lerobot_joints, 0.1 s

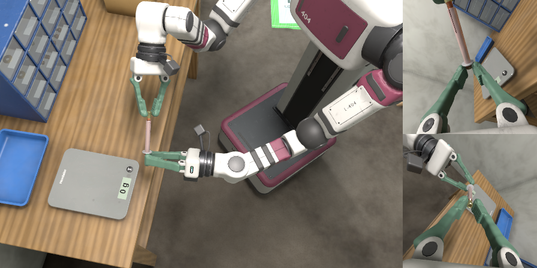R joints 43 3 111 36 -104 139, 563 -74 971, 49 59 -65, 87 -35 34, 10. L joints 26 -5 63 -90 31 37, 614 5 893, 76 -64 0, -41 -49 -77, 11. Torso joints 681. Camera 683 283 1722, -23 -29 -93, -83 56 3
{"right_j1.pos": 42.8, "right_j2.pos": 3.1, "right_j3.pos": 110.5, "right_j4.pos": 35.9, "right_j5.pos": -103.7, "right_j6.pos": 139.2, "right_grip.pos": 10, "left_j1.pos": 26.2, "left_j2.pos": -4.5, "left_j3.pos": 63.2, "left_j4.pos": -89.7, "left_j5.pos": 30.7, "left_j6.pos": 36.5, "left_grip.pos": 11, "t1.pos": 681.2}

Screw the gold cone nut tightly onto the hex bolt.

{"right_j1.pos": 42.5, "right_j2.pos": 3.0, "right_j3.pos": 110.8, "right_j4.pos": 35.8, "right_j5.pos": -103.6, "right_j6.pos": 142.1, "right_grip.pos": 20, "left_j1.pos": 26.2, "left_j2.pos": -4.5, "left_j3.pos": 63.3, "left_j4.pos": -89.6, "left_j5.pos": 30.7, "left_j6.pos": 36.7, "left_grip.pos": 0, "t1.pos": 681.2}
